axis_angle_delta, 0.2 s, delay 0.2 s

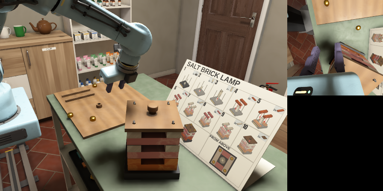R 434 -247 234, -3 46 -89, 100 7 0, 37. Base. Camera 119 -842 544, 51 73 -46, 83 -56 2

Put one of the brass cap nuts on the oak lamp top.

position: -1.7 8.3 -5.1; rotation: -0.42 -0.10 0.90 23.2
base: 0.0 0.0 0.0
